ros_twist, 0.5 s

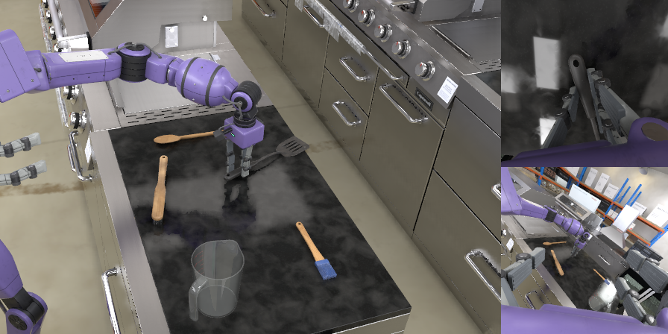R 382 -72 445, 21 97 -15, 95 -16 28, 128. L 570 562 28, 0 0 -100, -91 42 0, 23. Camera 1158 -778 1190, -30 72 -62, 90 43 6

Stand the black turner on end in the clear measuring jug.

right_twist: {linear: {x: 0.000, y: 0.000, z: 0.000}, angular: {x: 0.00, y: 0.00, z: 0.00}}
right_gripper: {position: 0.128}
left_twist: {linear: {x: -0.001, y: 0.001, z: 0.034}, angular: {x: 0.00, y: 0.00, z: 0.00}}
left_gripper: {position: 0.000}
